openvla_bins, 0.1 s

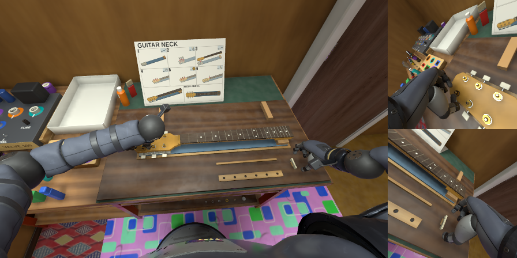R 407 119 638, 0 59 81, -7 -81 58, 36, tips 15 11 125, 15 82 126, 6 43 74, -10 40 66, -22 39 60. L -206 66 652, 0 59 81, 91 33 -24, 9, tips 18 -30 106, 18 -64 108, 6 -43 74, -10 -40 66, -22 -39 59. Base. Head -9 54. Camera 1493, 0 -59 -81

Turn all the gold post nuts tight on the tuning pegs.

128 128 128 128 128 128 97 128 128 128 128 128 128 128 128 128 128 128 128 128 128 128 128 130 131 128 128 127 25 128 128 128 128 128 128 128 128 128 128 128 128 128 128 128 128 128 128 128 128
